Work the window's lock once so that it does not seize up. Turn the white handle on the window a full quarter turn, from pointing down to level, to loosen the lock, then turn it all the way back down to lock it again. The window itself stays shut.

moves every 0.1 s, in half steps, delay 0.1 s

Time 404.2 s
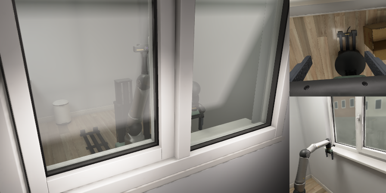C518 R555634511500600500410500456110e496581579

hold
R500496500
R500488500e500488500
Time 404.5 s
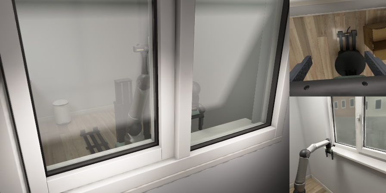C518 R556634511500600500410500456110e496581579

R500478500e500474500
R500466500e500464500
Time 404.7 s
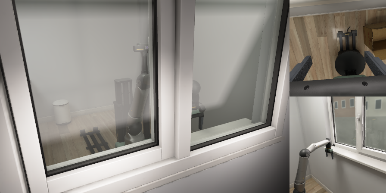C518 R556632511500600500410500456110e496580579

R500456500e500460500
R500448500e500458500
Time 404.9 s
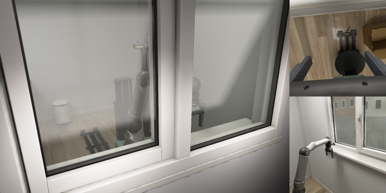C518 R556627511500600500410500456110e496576579

R500450500e500458500
R500458500e500460500
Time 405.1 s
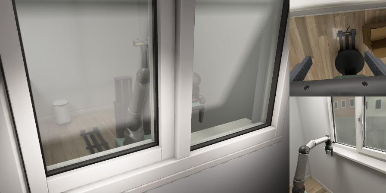C518 R555623511500600500410500456110e496572579

R500462500e500460500
R500460500e500460500
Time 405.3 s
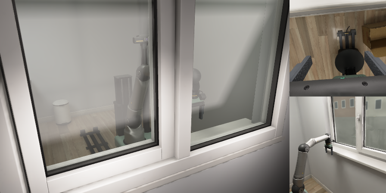C518 R555617511500600500410500456110e496567579

R500458500e500460500
R500462500e500460500
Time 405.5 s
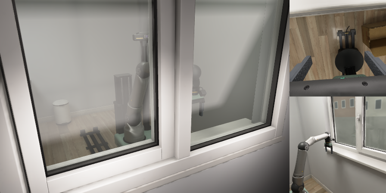C518 R555612511500600500410500456110e496563579

R500462500e500460500
R500460500e500460500
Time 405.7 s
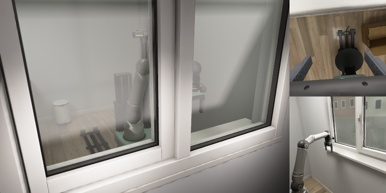C518 R555608511500600500410500456110e496558579

R500460500e500460500
R500460500e500460500
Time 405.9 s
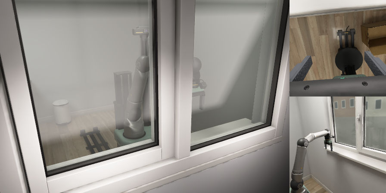C518 R555603511500600500410500456110e496554579

R500460500e500460500
R500462500e500460500
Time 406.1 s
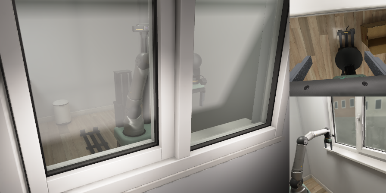C518 R555599511500600500410500456110e496549579

R500462500e500460500
R500464500e500460500
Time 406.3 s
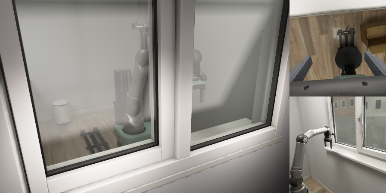C518 R555596511500600500410500456110e496545579

R500470500e500460500
R500480500e500470500
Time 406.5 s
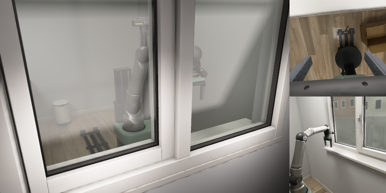C518 R555591511500600500410500456110e496540579

Re500486500
hold
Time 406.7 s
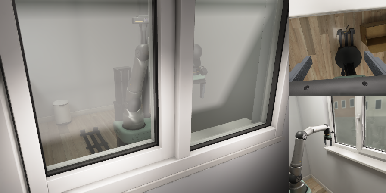C518 R555589511500600500410500456110e496536579

hold
hold
hold
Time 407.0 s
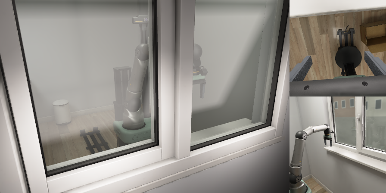C518 R555589511500600500410500456110e496536579

R483484487491500495500
R462470471480500490500
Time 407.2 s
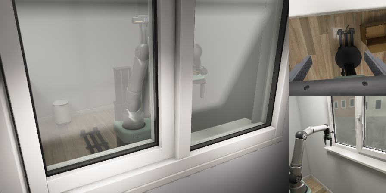C518 R555589510500600499410500456110e496536579

R446458461473500486500
R442452455469500485500
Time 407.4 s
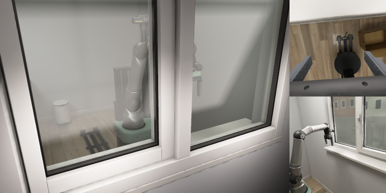C518 R550585507505599490410500456110e492534582

R438448452469500483500
R436446452469500483500
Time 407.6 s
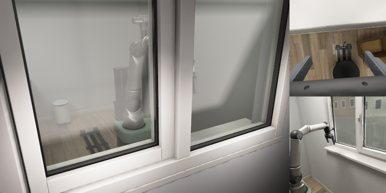C518 R543579501511597478410500456110e487532587

R437446450467500485500
R437444450467500485500
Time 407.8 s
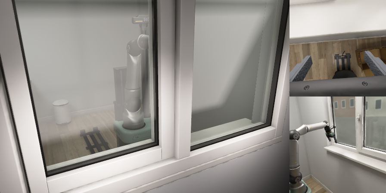C518 R538575497516594470410500456110e483531592

R437444450467502485500
R439446448467502483460
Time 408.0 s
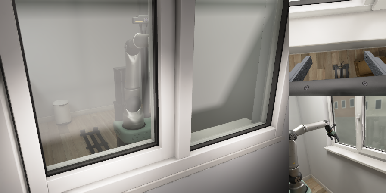C518 R529567490522587455410500456110e479530597

R439446450467500483460
R439446450467500485460
